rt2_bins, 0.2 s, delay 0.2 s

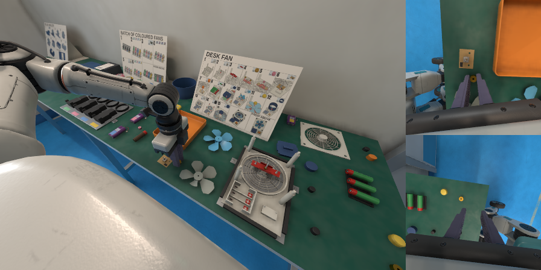R 315 -333 137, 0 0 -100, -100 -2 0, 40. L 331 269 17, 0 0 -100, 98 20 0, 18. Base. Head 32 46. Camera 139 42 446, 59 37 -72, 53 -85 0

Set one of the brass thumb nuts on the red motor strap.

0 128 128 128 128 128 128 175 132 119 148 128 128 162 255 128 128 128 128 128
